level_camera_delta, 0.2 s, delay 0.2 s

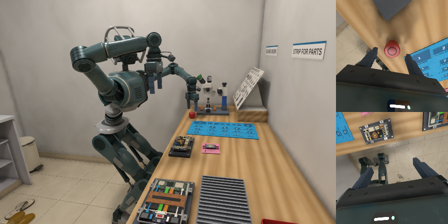R -61 152 885, 0 100 0, -23 0 -97, 110. L 165 408 1418, 1 100 0, 52 0 -86, 76. Base. Camera 484, -1 29 96, 100 5 0

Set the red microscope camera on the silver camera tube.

R500500500 L500540498500500500500 B500500500
